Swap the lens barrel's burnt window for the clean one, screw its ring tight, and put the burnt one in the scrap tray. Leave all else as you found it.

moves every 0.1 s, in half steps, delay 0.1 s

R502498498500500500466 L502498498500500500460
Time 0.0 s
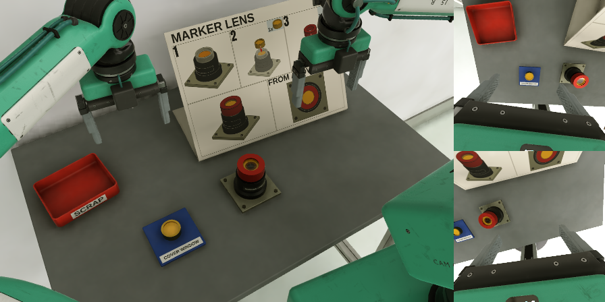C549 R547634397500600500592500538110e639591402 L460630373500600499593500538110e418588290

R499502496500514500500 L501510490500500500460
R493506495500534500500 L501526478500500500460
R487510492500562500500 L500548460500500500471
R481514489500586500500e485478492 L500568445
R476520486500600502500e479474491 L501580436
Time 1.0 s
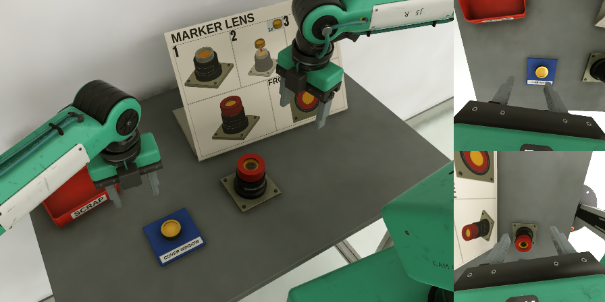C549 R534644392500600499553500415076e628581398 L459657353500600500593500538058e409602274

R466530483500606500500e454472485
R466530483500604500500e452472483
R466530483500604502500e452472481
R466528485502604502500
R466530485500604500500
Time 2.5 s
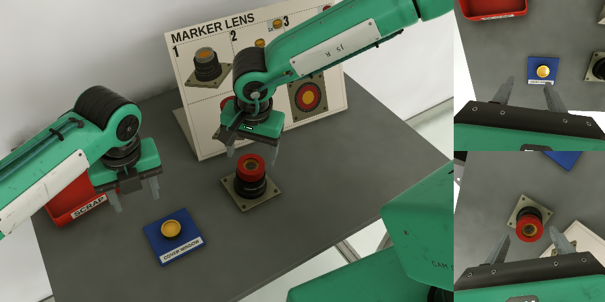C549 R512664382500600500407500536076e593561377 L460657352500600500593500538058e409602274

hold
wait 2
R504498499
R506496499 L505496497
hold
hold
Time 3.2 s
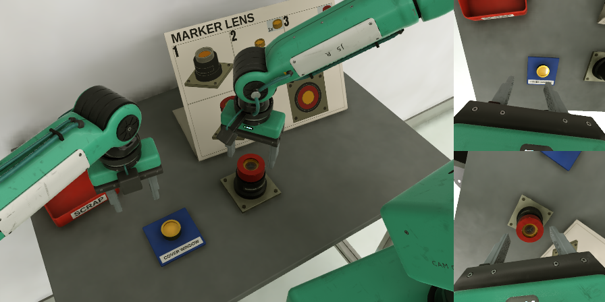C549 R512664382500600500407500536076e593561377 L460657352500600500593500538058e409602274

hold
R502518498
R502538500
R500546502
R500540502
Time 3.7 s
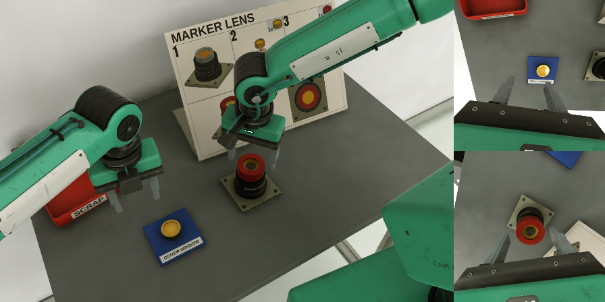C549 R512669383500600500407500536076e591563379 L460657352500600500593500538058e409602274

R502522500
hold
hold
R502498498500500500460
R502500498500500500460
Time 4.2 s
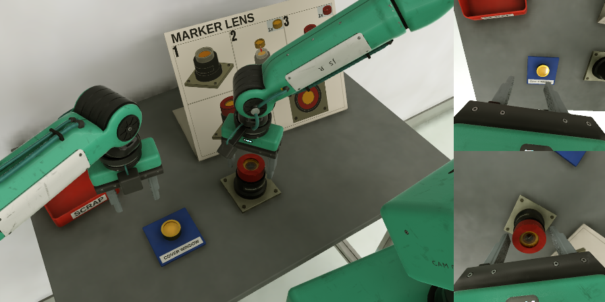C549 R512673383500600500407500536076e589564380 L460657352500600500593500538058e409602274

R502500498500500500460
R502498498500500500490
R502498498500500500490
R502498498500500500490
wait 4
R502498498500450500500e507516519
R502496498500400500500
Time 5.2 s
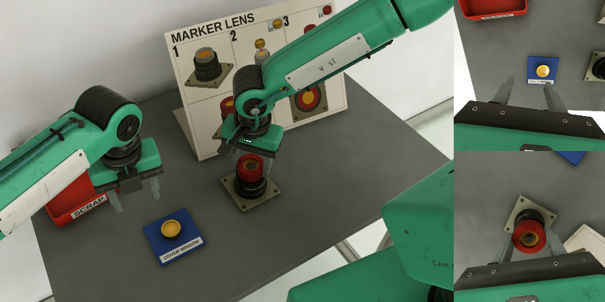C549 R512673383500600500407500536057e589564380 L460657352500600500593500538058e409602274

R502496500500382500500
R502496500500380500500
R502494500500380500500
R502494500500382500500e517544539
R500492500500382500500
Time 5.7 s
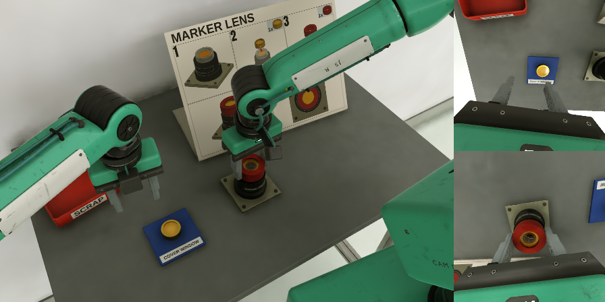C549 R512673383500600500428500430057e596577393 L460657352500600500593500538058e409602274

R500492500500382500500
R500492500500380500500e512544528
R500492500500380500500e511540524
R500492500500380500500e511540524
R500492500500380500500e509540523
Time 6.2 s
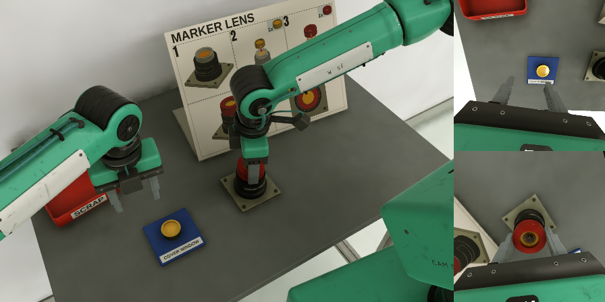C549 R512673383500600501531500405057e599588400 L460657352500600500593500538058e409602274

R502492500498382500500e507538521
R502492500498382500500e506534517
R502492500498382500500
R502492500500380500500
R502492500500380500500
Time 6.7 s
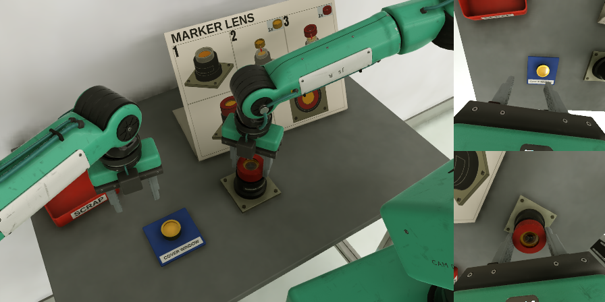C549 R512673383500600500599500485057e601598405 L460657352500600500593500538058e409602274

R502492500500380498500e499528510
R502492500500380498500e499522508
R502492500500380498500e499524508
R502492500500380498500e501526508
R504492501502388500500e499522506
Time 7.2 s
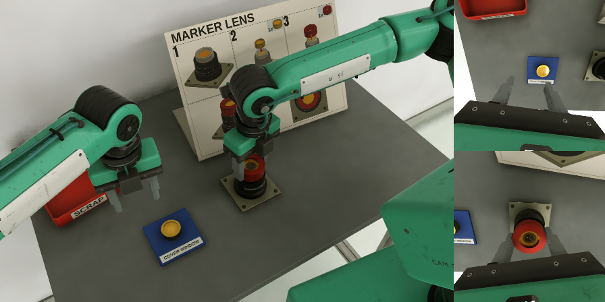C549 R512673383500600500566500575057e602604407 L460657352500600500593500538058e409602274

R504492501502430500500
R504492501502476500500
hold
hold
R502498498500500500500
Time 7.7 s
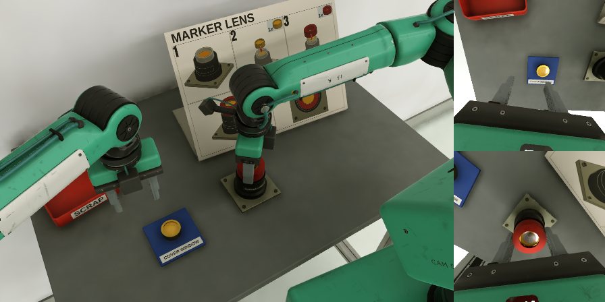C549 R512673382500600499518501598057e602607408 L460657352500600500593500538058e409602274

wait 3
R504496501500502500510
R504494501502510500500
R504494501502552500500
R502498498500594500500
R502498498500616500500e495474491
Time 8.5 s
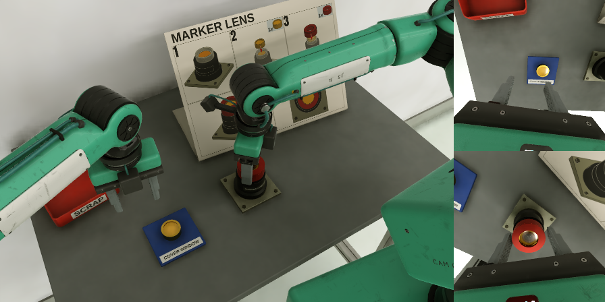C549 R512672383500600500533500594067e602606408 L460657352500600500593500538058e409602274

R502498498500618500500
R502498498500618502500
R502498498500620502500e497476492
R502498498500620502500
R502498498500620502500e494470487
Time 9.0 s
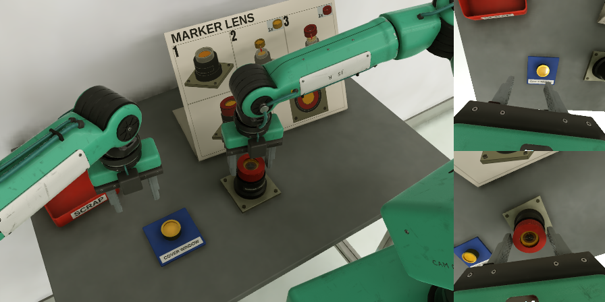C549 R512672383500600500600500503067e601597405 L460657352500600500593500538058e409602274

R503500496500620500500
R502498498500618500500
R502498498500620502500e494468485
R502498498500620502500
R504498499500620500500e491462478
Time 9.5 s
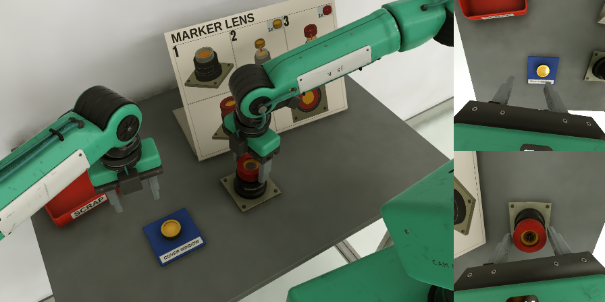C549 R512673383500600500546500411067e599588401 L460657352500600500593500538058e409602274

R502498498500618500500
R502498498500620502500
R502498498500620502500e488462474
R502498498500620500500
R502498498500620500500
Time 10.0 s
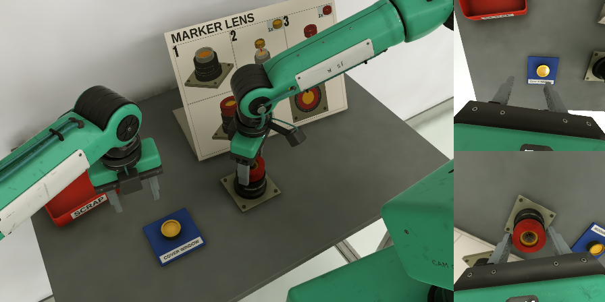C549 R512673383500600500441500419067e596577393 L460657352500600500593500538058e409602274

R502498498500618500500e479458463
R502498498500618500500
R502498498500620500500
R502498498500610500500
R502498498500570500500
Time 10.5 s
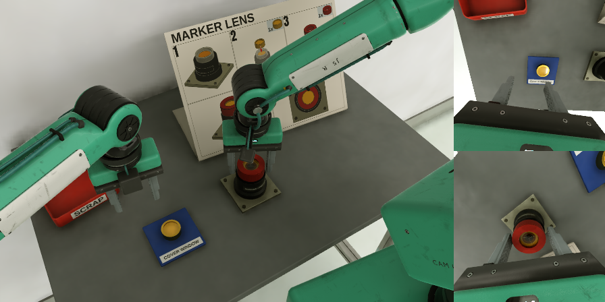C549 R512673383500600500401500516067e591566382 L460657352500600500593500538058e409602274

R502498498500528500460
R504500499500504500460
R504498501500490500460
R502498500502448500490
R502496500502404500490
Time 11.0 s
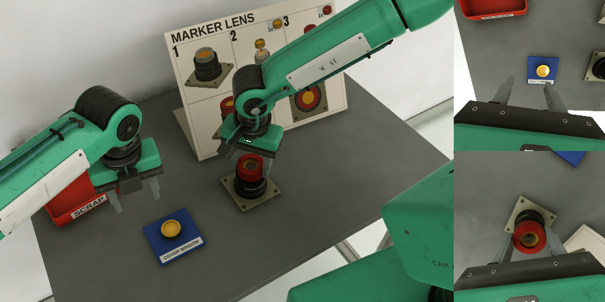C549 R512673382500600500406500535057e590565381 L460657352500600500593500538058e409602274

R502496500500382500490
R502494500500380500500e520546543
R502494500500380500500
R500494500500378500500
R500492500500380500500e513544534
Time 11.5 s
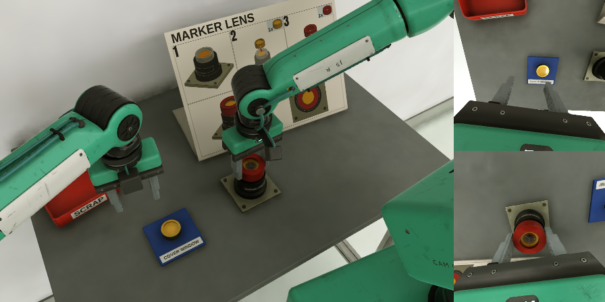C549 R513673382500600500428500431057e597578394 L460657352500600500593500538058e409602274

R498492500500380500500e510542530
R498492500500380500500e510542528
R498492500500378500500e508542525
R498492498500378500500e507542523
R498492498500380500500e507540521
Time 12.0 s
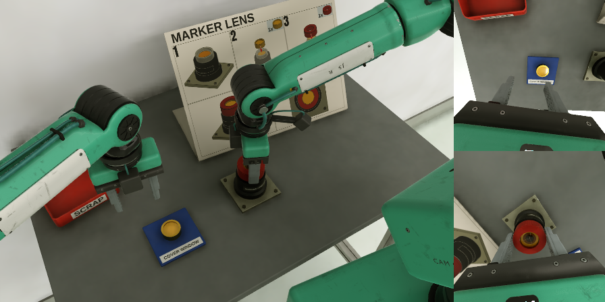C549 R513673383500600500530500405057e600589401 L460657352500600500593500538058e409602274

R499492496500380500500e505538519
R499492496498380500500e504536517
R499492496498378500500e502534514
R501492496498380500500e502536514
R501492494498378500500e500534512
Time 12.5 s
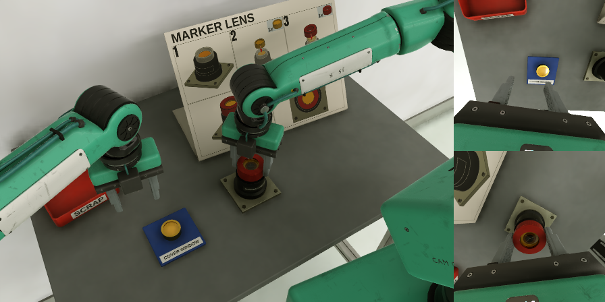C549 R512673383500600501596500473057e601596404 L460657352500600500593500538058e409602274

R503492494498380498500e499530510
R503492494500380498500e499530510
R503492494500380498500e499530510
R505492497500378498500e497528508
R505492497500386498500e497522506
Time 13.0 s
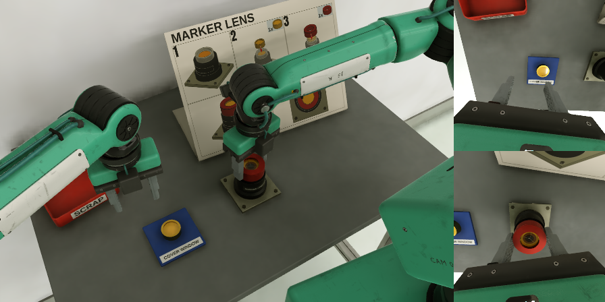C549 R512673383499600500558501582057e602606408 L460657352500600500593500538058e409602274

R507492497500428498500
hold
hold
L504498499
R504498499500500500500
hold
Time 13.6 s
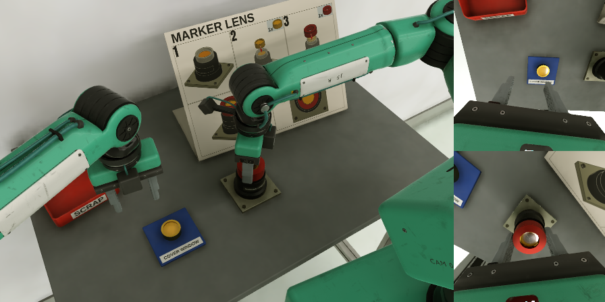C549 R512673383499600500518501598057e602608408 L460657352500600500593500538058e409602274

hold
hold
R502498498
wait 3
R504498499500500500510
R504496499
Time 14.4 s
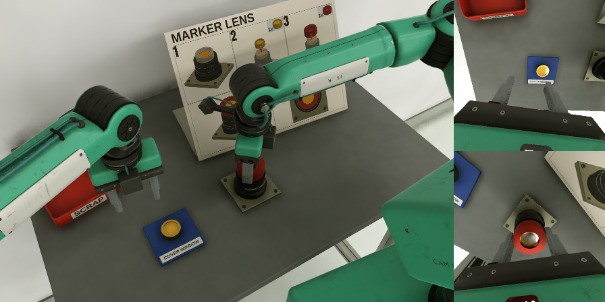C549 R512673383499600500518501598061e602608408 L460657352500600500593500538058e409602274

R506494499500510498500
R504494499500552498500
R502496498502594500500
R502498498502614500500e497472492
R504498499500618500500
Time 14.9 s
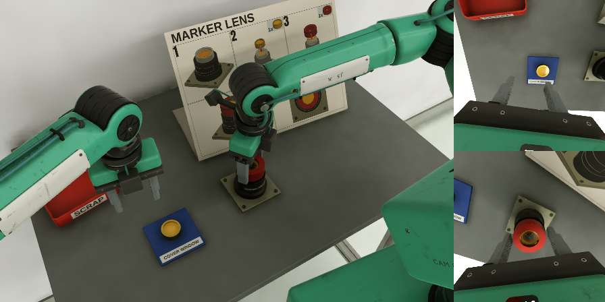C549 R512672382500600500561500579067e601604407 L460657352500600500593500538058e409602274

R502498498500620502500
R502500498500620502500e497476492
R502498498500618502500
R502498498500620500500
R502498498500620500500e494470487
